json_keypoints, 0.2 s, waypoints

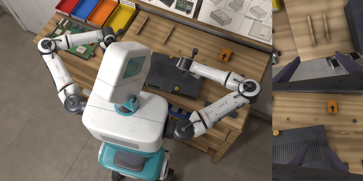R 458 -225 114, 37 -15 -92, -37 -93 0, 64. L 444 224 106, 0 0 -100, -26 -97 0, 128. Base. Camera -311 -257 1448, 40 21 -89, 28 -95 -10
{"right": {"points": [414.2, -206.8, 223.9, 474.0, -185.7, 113.8, 443.0, -263.4, 113.8]}, "left": {"points": [443.5, 223.7, 225.6, 424.6, 152.5, 105.4, 463.4, 295.3, 105.8]}, "base": [0.0, 0.0, 0.000]}

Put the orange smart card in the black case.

{"right": {"points": [435.1, -232.7, 218.4, 500.2, -207.5, 112.3, 478.2, -288.2, 112.6]}, "left": {"points": [443.6, 223.3, 225.7, 424.7, 152.3, 105.5, 463.5, 295.0, 106.0]}, "base": [0.1, 0.1, 0.000]}
